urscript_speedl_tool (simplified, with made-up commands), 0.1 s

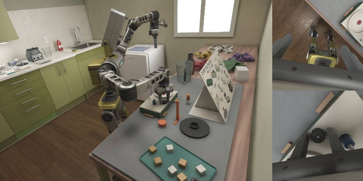R 122 569 870, 0 100 0, -94 0 -34, 42. L 122 278 1248, 0 100 0, -10 0 -99, 110. Base. Camera 1589, -5 47 88, 99 12 0

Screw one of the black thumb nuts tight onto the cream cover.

right: speedl(in_tool([0.000, 0.000, 0.000, 0.00, -0.01, -2.14]), a=5)
right: rq_move(156)
left: speedl(in_tool([0.000, 0.000, 0.000, 0.00, 0.00, 0.00]), a=5)
left: rq_move(0)
set_base([0.000, 0.000, 0.00])
